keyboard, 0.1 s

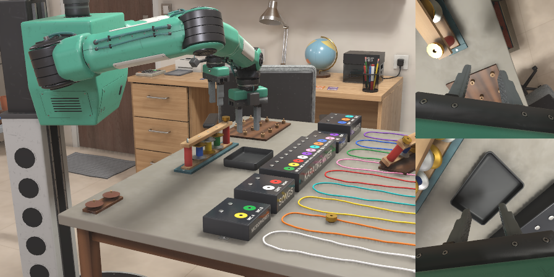R 113 457 1725, 0 100 0, 92 0 39, 46. L 20 427 1982, 0 100 0, -46 0 89, 46. Base. Camera 569, -1 27 96, 100 2 0

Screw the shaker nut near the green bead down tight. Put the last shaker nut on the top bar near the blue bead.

R> d8 f2 s23 q2 L> d7 f2 s20
